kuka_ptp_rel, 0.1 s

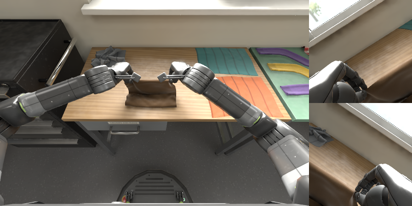R joints 48 30 -51 114 17 -77 57, 532 -77 884, 25 16 -96, 96 6 26, 0, tips 15 45 122, 20 59 126, 4 56 125, -12 51 121, -27 52 109. L joints 63 43 -71 115 24 -67 73, 533 107 880, 24 -17 -95, -97 5 -25, 0, tips 15 -43 123, 22 -55 126, 4 -53 125, -13 -48 122, -28 -50 109. Torso joints 259. Base. Head 0 52. Camera 101 0 1337, 56 0 -83, 0 -100 0

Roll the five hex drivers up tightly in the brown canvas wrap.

R: PTP_REL {A1 -1.06, A2 0.48, A3 -0.25, A4 1.96, A5 -1.77, A6 -0.35, A7 0.73}
L: PTP_REL {A1 -0.99, A2 0.72, A3 0.01, A4 1.99, A5 -2.02, A6 -0.55, A7 1.00}
